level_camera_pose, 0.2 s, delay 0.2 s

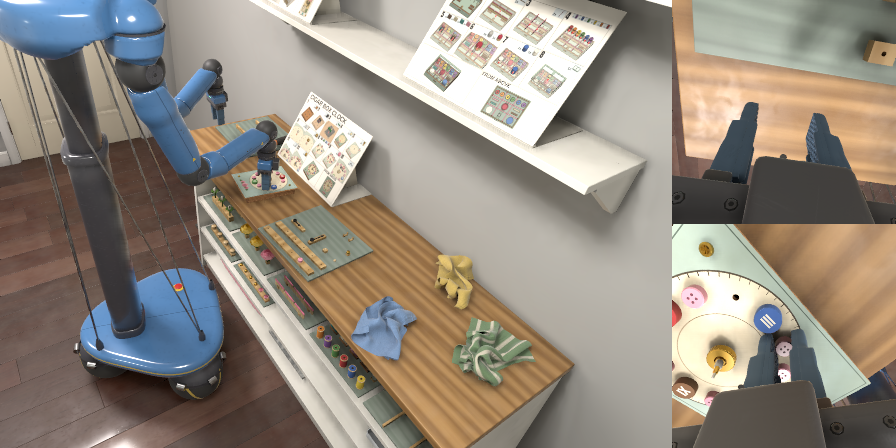R -163 1016 1505, 0 100 0, -6 0 -100, 15. L -409 958 1890, 4 100 6, 55 3 -83, 44. Base. Camera 1862, 6 61 79, 100 -10 0
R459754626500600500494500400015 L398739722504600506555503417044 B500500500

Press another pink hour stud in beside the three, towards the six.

R459753626500600500494500400000
